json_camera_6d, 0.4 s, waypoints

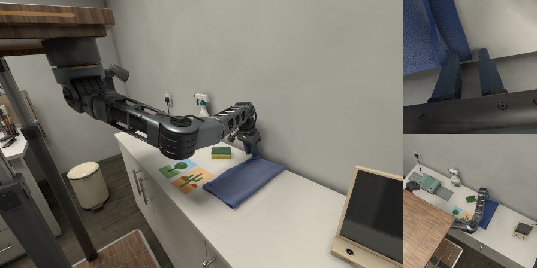R 236 88 869, 28 82 50, -59 -27 77, 26. Camera 471, -9 -92 -39
{"arm": {"position": [0.236, 0.088, 0.869], "rotation": [-0.759, 0.511, -0.403, -0.586, -0.266, 0.766], "gripper": 0.026}}

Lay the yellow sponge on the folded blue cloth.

{"arm": {"position": [0.219, 0.052, 0.861], "rotation": [-0.759, 0.511, -0.404, -0.586, -0.265, 0.765], "gripper": 0.026}}
